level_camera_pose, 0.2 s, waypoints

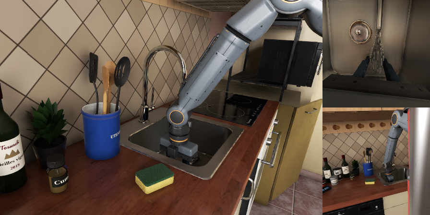R 87 507 665, 5 100 6, 80 0 -61, 51. Camera 527, 2 32 95, 100 -6 0
R522627416505600506580500439051

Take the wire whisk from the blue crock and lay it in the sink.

R522627416505600506580500439074
